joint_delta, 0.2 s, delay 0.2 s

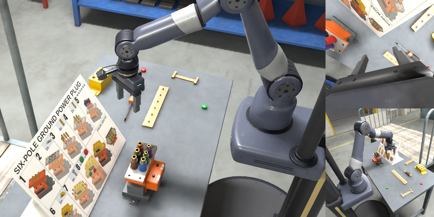R joints -19 39 77 1 65 -39, 527 162 1005, 0 1 -100, 84 -54 -1, 74. Torso joints 541. Base. Camera 187 1100 1893, 17 -72 -68, -96 -27 4

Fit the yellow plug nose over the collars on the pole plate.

R601582406497512332503 B500500500
